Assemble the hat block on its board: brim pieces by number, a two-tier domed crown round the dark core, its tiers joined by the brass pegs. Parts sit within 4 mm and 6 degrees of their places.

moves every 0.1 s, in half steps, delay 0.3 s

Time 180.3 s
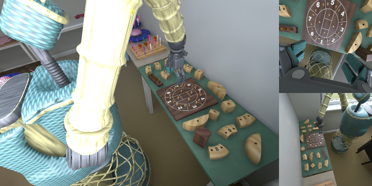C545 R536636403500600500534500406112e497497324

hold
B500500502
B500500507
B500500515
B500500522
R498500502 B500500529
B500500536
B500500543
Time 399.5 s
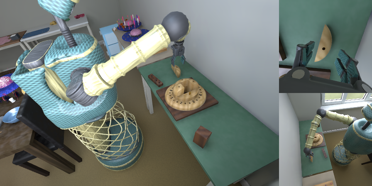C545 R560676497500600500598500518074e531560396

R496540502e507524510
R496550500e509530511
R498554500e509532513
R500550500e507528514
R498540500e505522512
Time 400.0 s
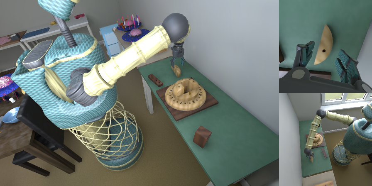C545 R560680497500600500598500518074e532563398

R498526500e504516506
R500512500
R500504500500502500500
hold
R500498500500500500467
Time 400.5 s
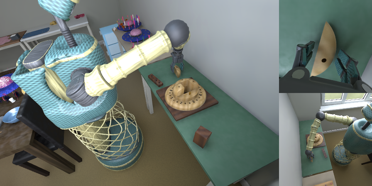C545 R559693497500600500598500518074e534570400

hold
hold
hold
hold
hold
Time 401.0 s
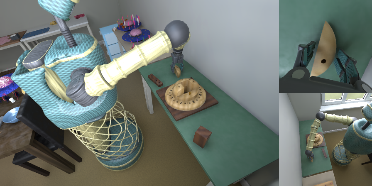C545 R560694497500600500598500517060e534570400

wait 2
R498486500
R500468498
R501440488500504500500
R500418476500510500500e487446465
R501410458500520500500e486438449
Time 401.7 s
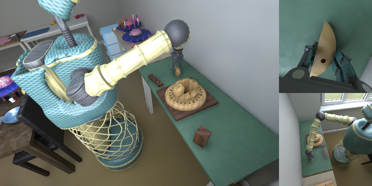C545 R559692497500600500598500517050e534569400

R502414440498526500500e483434437
R502424426498532502500
R502434418500536502500
R503442412500538502500
R503448406498540502500e472444424
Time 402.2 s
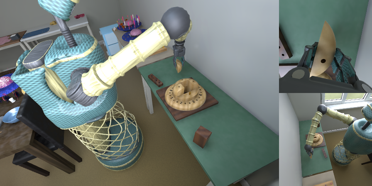C545 R560671486501600500600499501050e530554389

R505454401498542500500e470450422
R505460399498544500500e468452424
R504466397498544502500e466456426
R504470395498546502500e462460427
R504476395500546500500e461464429
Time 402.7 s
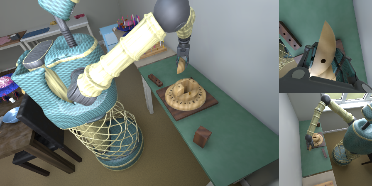C545 R561656461501600500593500463050e523537368

R506482393500546500500e461466431
R506488393498546500500e463470435
R504494393498546500500e463476439
R504504395498546500500e464480445
R503514402498544502500
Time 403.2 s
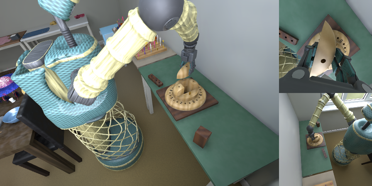C545 R562650432500600501569500427050e512526347

R502524424498534502500
R504530450498522500500
R502526476
R499516492500504500500
R498508498
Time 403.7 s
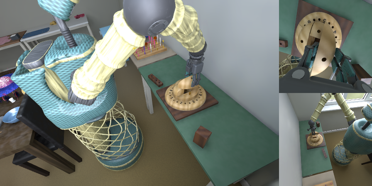C545 R563653407500600500537501407049e504522333

hold
hold
hold
R500506504500502498500
R498516504500504496500e507504508
R498528506e513508509
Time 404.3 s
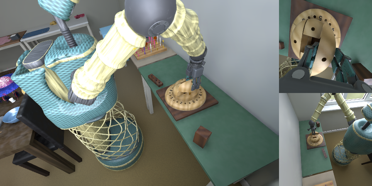C545 R563657405500600500534500406049e505523333

R498534506502500498500
R498536504
R498534504
R498526502
R498520502
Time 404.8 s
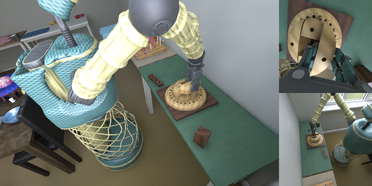C545 R563663406502600500532500405049e507524335

R500520502
R500522502
R500516502
hold
hold
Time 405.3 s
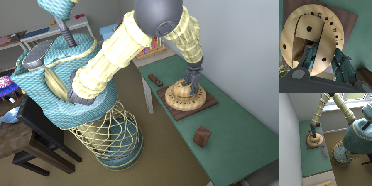C545 R563669406502600500532499405049e510526339

R500504502502500500517
R500502502
hold
R500496500
hold
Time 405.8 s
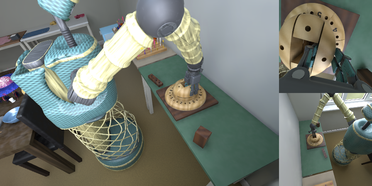C545 R563671406502600501533500405053e511527339

hold
hold
hold
R498490500498500500500
R498478500498500502500
R500462502e487492481
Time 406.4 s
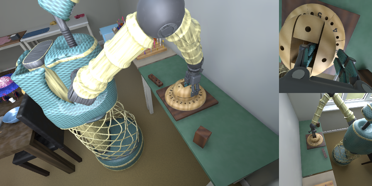C545 R563671406502600501532500405066e511527338

R500454500500500502500e482490477
R500460500e483488485
R500472502498500502460e489490493
R496486504498498500460
R494498504500498500460
